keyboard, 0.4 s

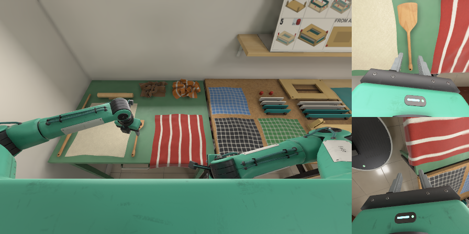R 150 630 156, 1 96 29, 1 -29 96, 46. L -226 639 343, -1 100 3, 97 2 -24, 41. Base. Head 0 55. Camera 1506, 0 82 57, 100 0 0

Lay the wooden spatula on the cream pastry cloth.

L> a6 f27 w13 k2 q12
